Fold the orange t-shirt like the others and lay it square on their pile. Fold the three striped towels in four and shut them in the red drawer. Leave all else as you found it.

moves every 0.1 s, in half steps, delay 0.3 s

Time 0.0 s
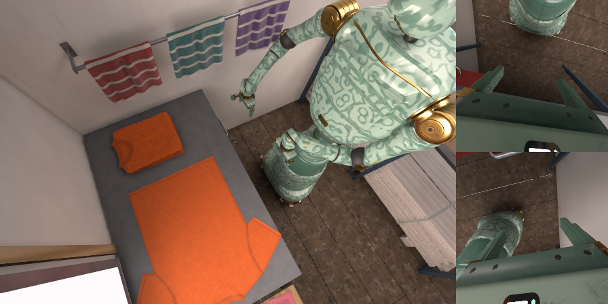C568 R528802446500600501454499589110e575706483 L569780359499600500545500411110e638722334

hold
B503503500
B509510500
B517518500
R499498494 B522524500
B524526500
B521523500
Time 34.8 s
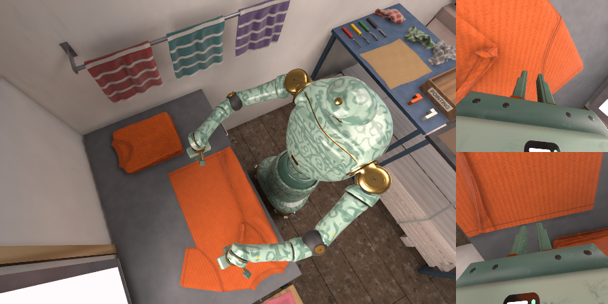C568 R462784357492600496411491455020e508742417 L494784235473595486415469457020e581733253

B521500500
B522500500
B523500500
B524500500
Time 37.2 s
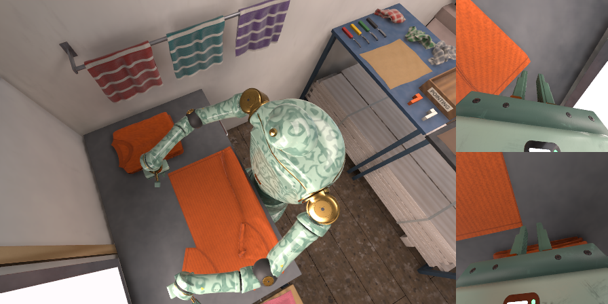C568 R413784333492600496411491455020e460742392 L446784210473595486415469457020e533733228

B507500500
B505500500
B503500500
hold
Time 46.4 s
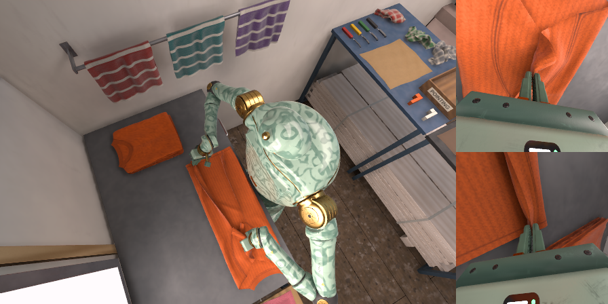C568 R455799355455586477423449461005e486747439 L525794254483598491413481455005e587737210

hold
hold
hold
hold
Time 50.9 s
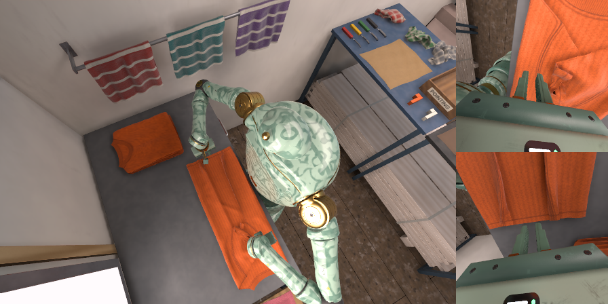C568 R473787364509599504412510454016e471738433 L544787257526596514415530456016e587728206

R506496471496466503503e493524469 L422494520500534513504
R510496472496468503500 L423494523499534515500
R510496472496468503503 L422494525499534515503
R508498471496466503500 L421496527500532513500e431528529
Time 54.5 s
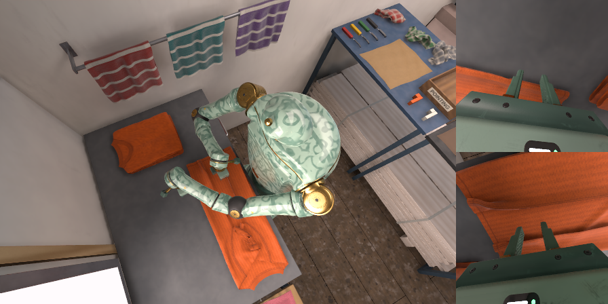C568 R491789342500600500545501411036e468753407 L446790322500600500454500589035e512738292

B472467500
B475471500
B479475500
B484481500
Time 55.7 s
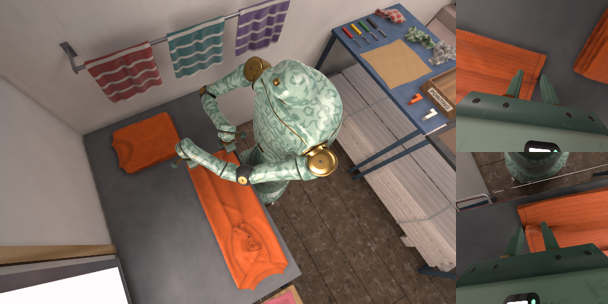C568 R499789372500600500545500411036e475753437 L454790352500600500454500589035e519738321

R503516499 L504514497500500500503
R504532497500500500503 L505530496
R504538497 L505538494
R504538497 L506536492
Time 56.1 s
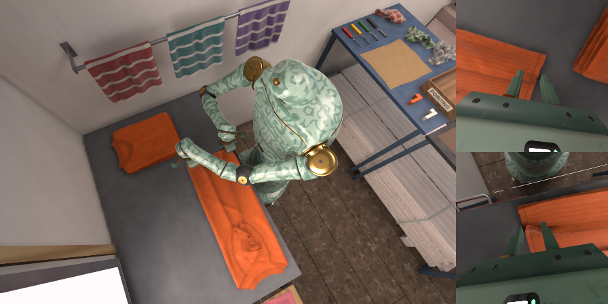C568 R499791372500600500545500411036e476754438 L454791352500600500454500589038e520738321

R504538497 L506536492
R505536496e534528509 L505534494
R504522497e524520506 L504522497
hold
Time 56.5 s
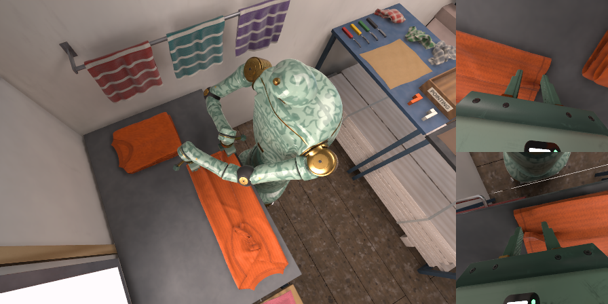C568 R500799372500600501545501411039e482760439 L455799350500600500454500589038e521741321

hold
hold
R502500501 L501500498
R502502501 L501502498
R500504500 L502504501
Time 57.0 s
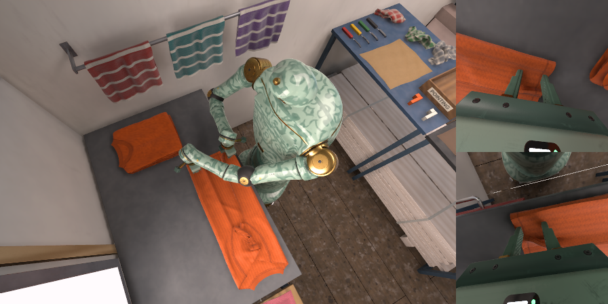C568 R500802371500600500545500411039e485763440 L455802350500600500454500589038e522742321

R500504500 L502504501
R500504500 L500506500
R500504500
R500504500
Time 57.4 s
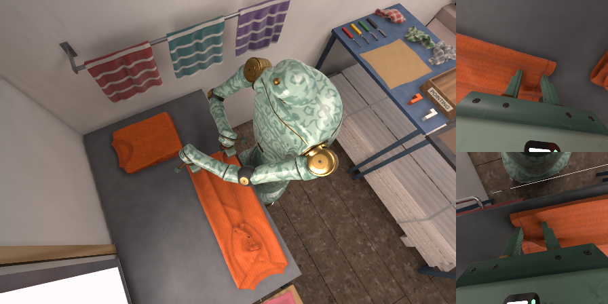C568 R500803372500600500545501411039e485763440 L455802350500600500454500589038e522742321

R500504500
hold
hold
R501504498498500499495 L503504499500500500496
L504504497
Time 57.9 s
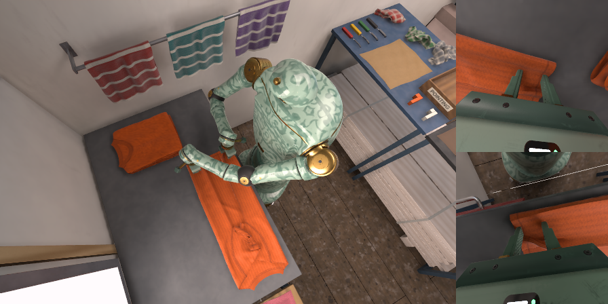C568 R500803372499600500545501411039e486763440 L455802350500600500454500589038e522742322

R504502497500500500493 L503506495500500500495
R505504496 L503506495
R503504495501500498494 L503506495498500499494
R503504495 L503506495
R503504495498500499494 L503506495498500499494
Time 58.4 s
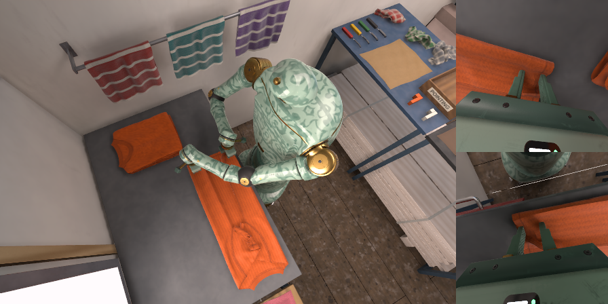C568 R500803371499600500545501411030e486763440 L455803350500600501454499589030e522743321

L504506493
R504504497500500500494 L505506494500500500494
R505504496 L505506494
R504504493500500500494 L505506491498500499494
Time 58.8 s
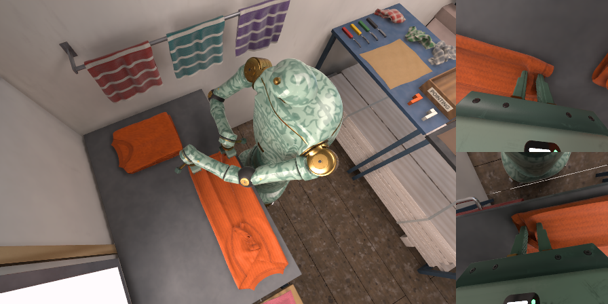C568 R501803370500600500545500411019e486763439 L456802349500600500455500589019e522743320

R504504493 L505506491
R503504495500500500497 L505506491499500497497
hold
L502506496500500500497
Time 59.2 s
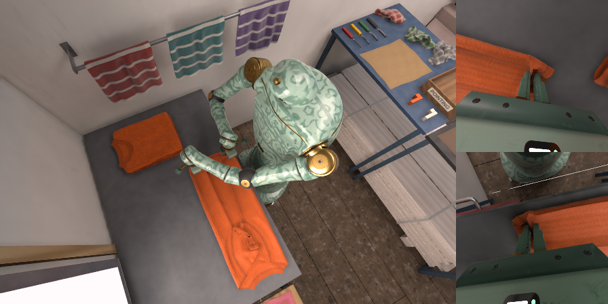C568 R501803369499600500546500411007e486764438 L456802348499600500455500589009e523744319

hold
R501504498498500499497 L504508497
hold
hold
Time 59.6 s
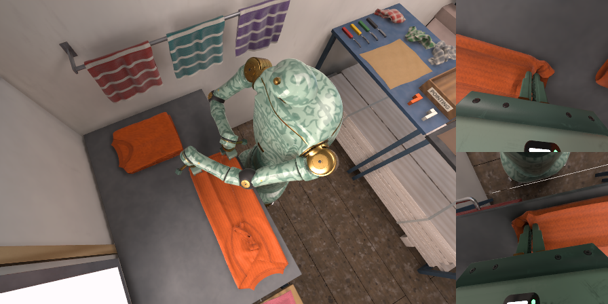C568 R501803369499600500546501411005e486763437 L456803347499600500455499589004e523744318

R503494499 L503498495499500497500
R504488500501502498540 L504490493497500496540
R504490500501502498540 L503492495499500497540
R502494501500500500526 L503496499500500500530
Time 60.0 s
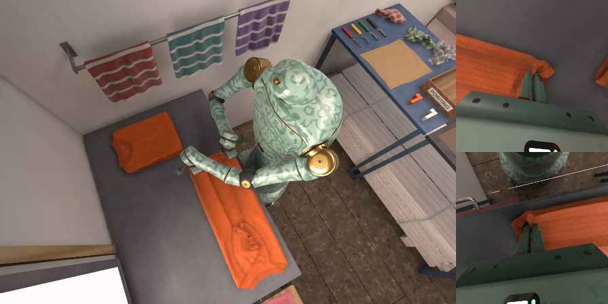C568 R501803369500600500546500411004e485763437 L457802347499600500455499589004e523744318

hold
hold
hold
hold
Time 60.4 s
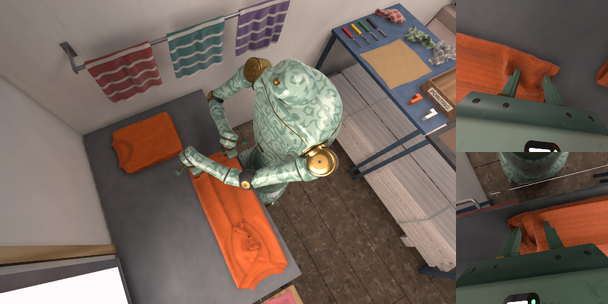C568 R502802369500600500545500411050e484763437 L457801346500600500454500589050e523744318

hold
L502500501
hold
hold
L502498501
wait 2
R502500501500500500497 L500500500500500500497
R501496503 L498496504
R499494506 L496490507500500500497
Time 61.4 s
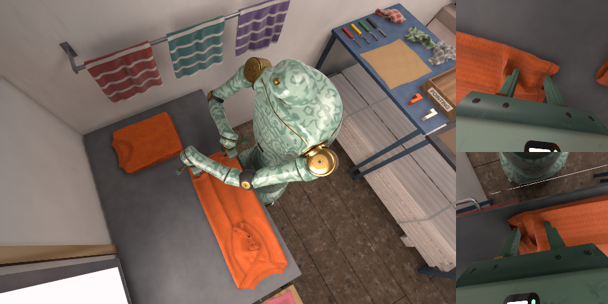C568 R502802369500600500545500411050e484763437 L457801347500600500454500589050e523744318

R498496508 L494492511498500499500
R500500509498500499497 L494498511
R500502509495500497500 L496500512496500498500
R498504508495500497500 L497502510494500499500
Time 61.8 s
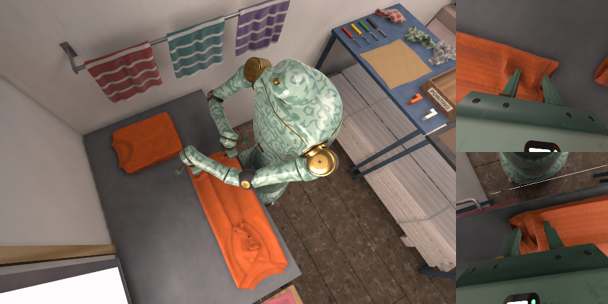C568 R502801370500600500545500411047e484762438 L457800347501600500454501589044e522743319

R500508504 L496506507
R500508500498500499500 L499510502498500499500
R501506498 L500508500500500500497
L500502500500500500500
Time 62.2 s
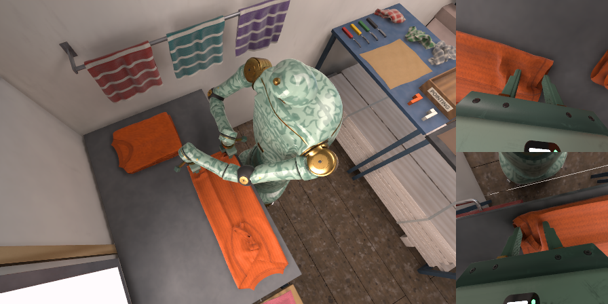C568 R501802372502600497545497411044e486763442 L456801350502600496455504589044e521741323

hold
hold
hold
hold
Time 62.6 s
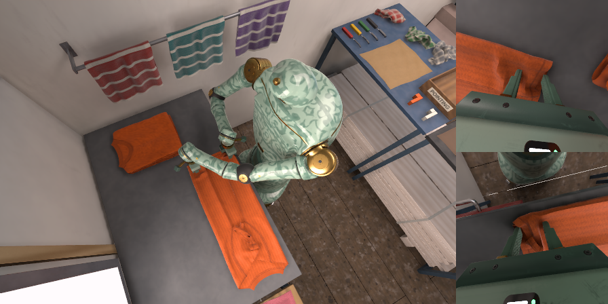C568 R501803371502600497545496411044e486763442 L455802350502600496455505589041e521740324

R502500501
R502502501 L502504501500500500503
R502504501 L502506501
R500504500 L503506499
R500504500 L501506498500500500497
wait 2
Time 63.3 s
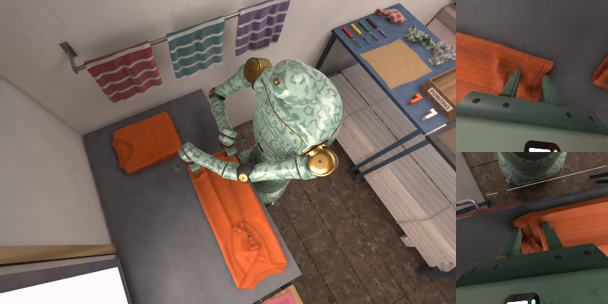C568 R501803371502600496545496411044e487764442 L455803350502600496455504589044e521740324

R500504500 L503504499
hold
hold
L501504498498500499503
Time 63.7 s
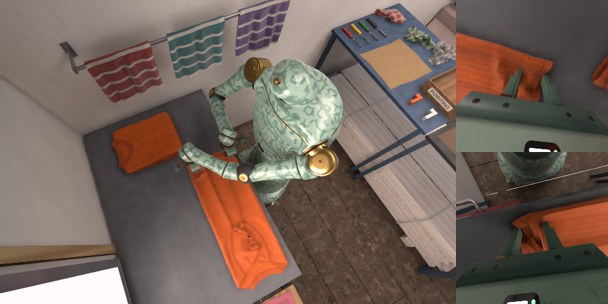C568 R501803371502600497545496411044e487764442 L455803350502600496455504589041e521741324

hold
hold
R502504501500500500493 L502504501501500498493
R503504499 L503504499
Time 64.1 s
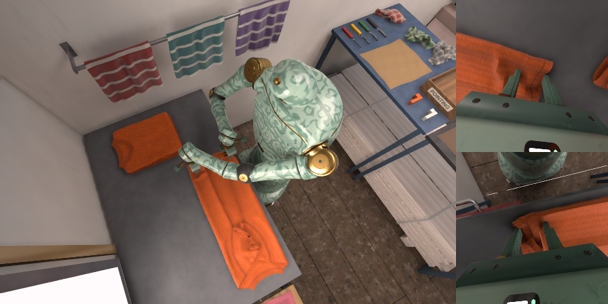C568 R501803371502600497545496411044e487764442 L455803350502600496455505589044e521740324

R502504496498500499492 L502506496500500500493
R503504495498500499494 L504506493
R503504495500500500492 L504504493500500500494
R504504493501500498493 L505506491
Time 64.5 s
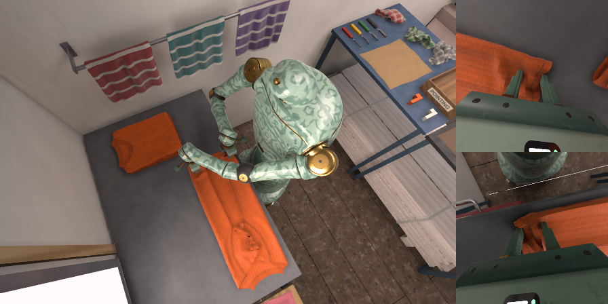C568 R501803371502600496545496411036e487764442 L455803350502600496455504589031e521741324

R504504493501500498492 L505506494499500497493
R505504496 L505506494
R505504496500500500492 L504506493500498500494
R504504493 L505506491
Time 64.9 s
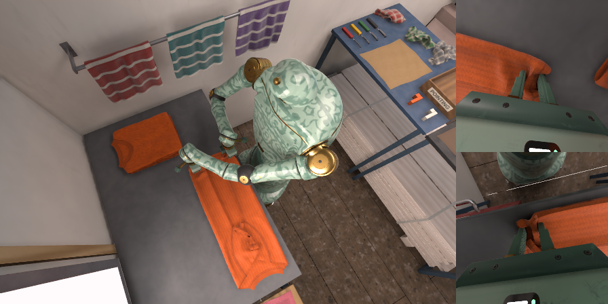C568 R502804370502600497545496411022e487764441 L456803349502600496455504589019e521741323

R504504493500500500494 L505504491500500500494
R505504494 L505506491
R505504494498500499496 L505506491498500499496
hold
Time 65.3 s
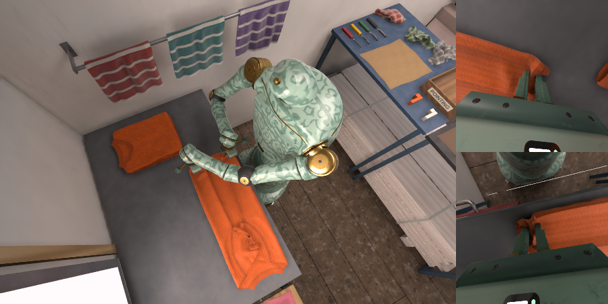C568 R502804369502600497545496411010e487764439 L456803348502600496454504589010e522742321

hold
L503506495
R501504498500500500497 L503506495501500498497
L502506496501500498497
L502506496500500500497
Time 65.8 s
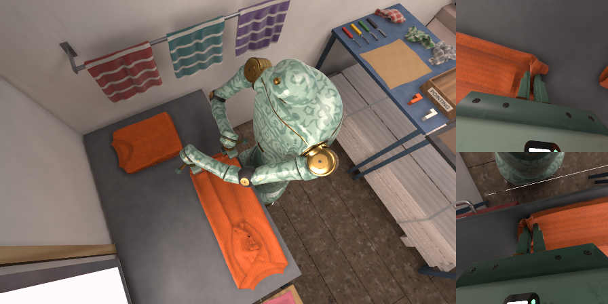C568 R503804368502600496545496411007e487764439 L457803347502600496455505589009e522743320

L502506496500500500497
L502506496498500499497
L502506496498500499497
L502506496500500500497
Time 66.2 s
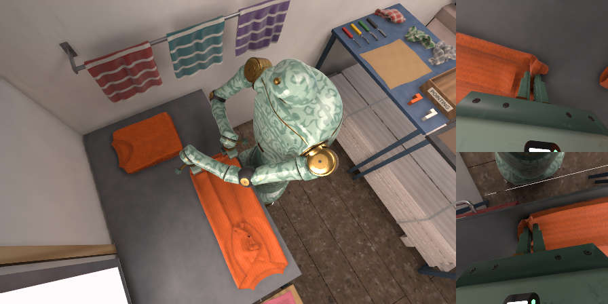C568 R503804368502600496545496411006e487764439 L457803347502600496455504589009e522743320

R504492497503500499500 L503492495503498499500
R504472497506500501500 L504472493504498500497
R503456495505500503500 L502456492505500503497
R505450494504498502500 L503450495505500503500
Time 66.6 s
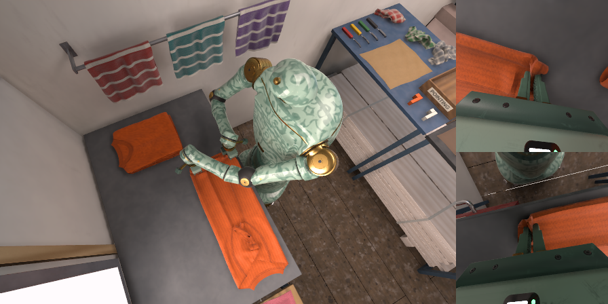C568 R503803368502600496545496411006e486764438 L457803347502600496455504589009e523743320

R505450494504500500500 L504450493504500502497
R505452491 L505452491500500500497
R506454489 L505452487500500500497
R506452488e472464467 L505452487500500500497
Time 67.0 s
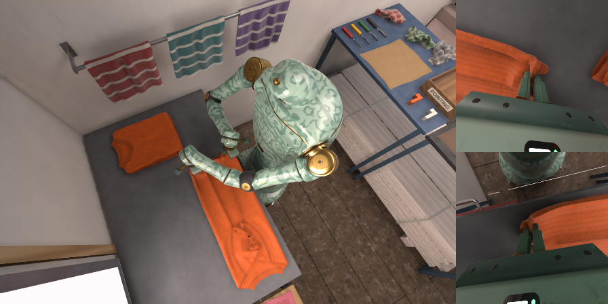C568 R504794367500600499546499411005e478757431 L458794345500600500454500589008e523743314

R505464491500498500500 L505466491500500500497
R502484496 L502484496500500500497
L500496500501500498497
L500498500501500498497
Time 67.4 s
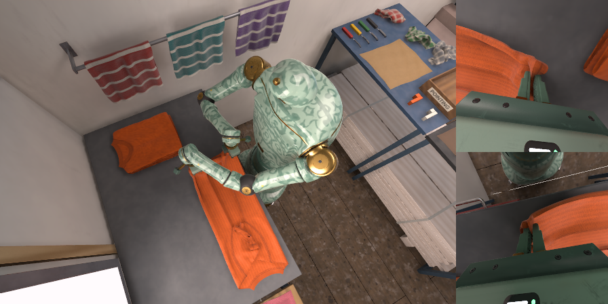C568 R505784364500600500546500411005e471749425 L458784343500600500454500589008e523741310

L502500501500500500500
L502500501
hold
hold
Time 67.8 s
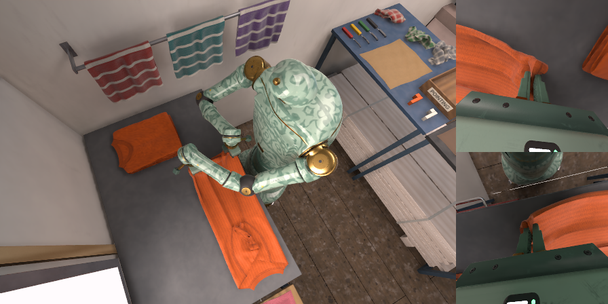C568 R505783364500600500546500411005e471749425 L458782342501600500454500589008e522741310

hold
R504478493 L504478493
R507458486 L507458486
R511450479 L510450480
R511454479500502500500 L512454477500500500497
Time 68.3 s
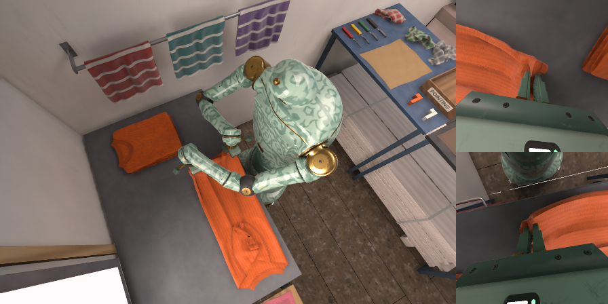C568 R505782364500600500546500411005e470747423 L459781342500600500454500589008e522741310

R512456477 L512456477500500500497e497472462
R513458475 L511458474500500500497e496464455
R515460472 L512460472
R515464472e500468457 L515464472
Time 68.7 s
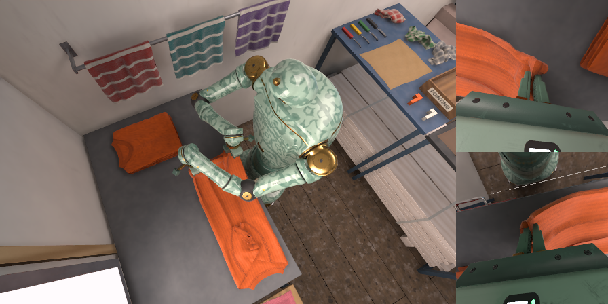C568 R507772359500600500545500411005e466737414 L461771337500600500454500589008e522736303

R516464470e504472457 L517464468e505466455
R518466466 L518466466e507460452
R518468462 L518468462
R518472465 L517472464
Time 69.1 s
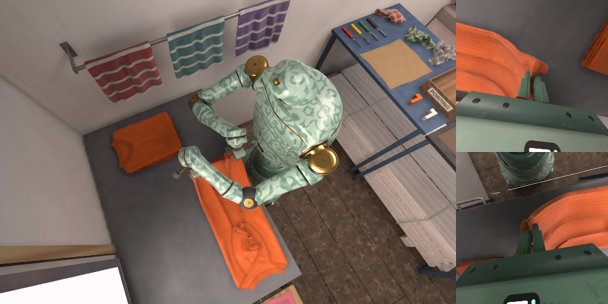C568 R510764353500600500545500411005e465729405 L464763331500600500455500589008e522729293

R512484477 L512482477
hold
hold
R501498503
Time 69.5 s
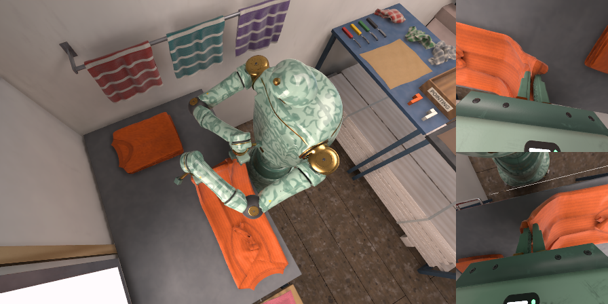C568 R513758345500600500545500411005e467723397 L467757324500600500454500589008e525724285

L500498500
B500504500
B501511500
B501521500
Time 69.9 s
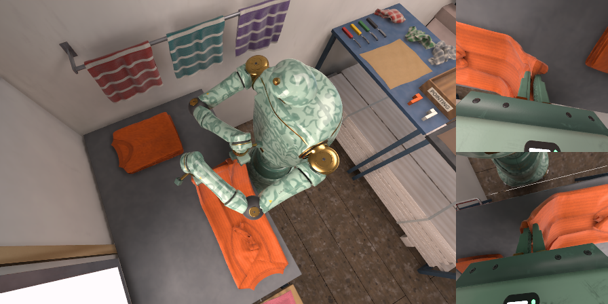C568 R513758345500600500545500411005e467724397 L467757324500600500454500589008e525724285

R502500496502500501500 B501530500
B501537500
B502544500
B503550500
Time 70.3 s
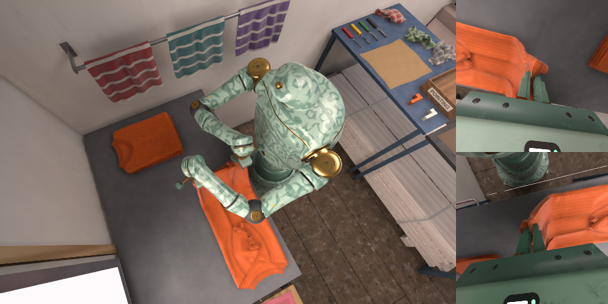C568 R516758338500600500545500411005e470723389 L470757317500600500455500589008e528724278

B503555500
B502558500
B502561500
B503562500
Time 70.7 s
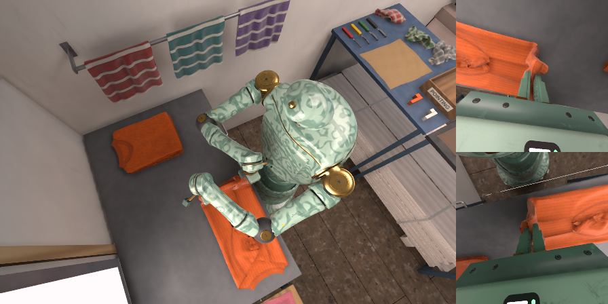C568 R525758319500600500545500411005e479723370 L479757297500600500454500589008e537724258

B503563500
B503561500
B502557500
B502553500
